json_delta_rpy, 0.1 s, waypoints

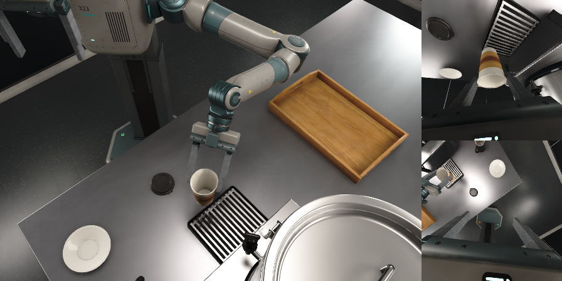R 522 26 1475, 0 0 -100, 0 -100 0, 128. L 655 382 1127, 64 -18 -75, 27 96 0, 79. Camera 1077 420 1976, -56 -3 -83, -6 100 1

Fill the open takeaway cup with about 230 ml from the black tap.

{"right": {"position": {"x": -0.2, "y": 0.1, "z": 0.0}, "rotation": {"roll": 0.1, "pitch": 0.0, "yaw": 0.0}}, "left": {"position": {"x": 92.5, "y": -27.0, "z": 28.3}, "rotation": {"roll": -0.2, "pitch": -1.0, "yaw": 18.1}, "grip": 0.59}}
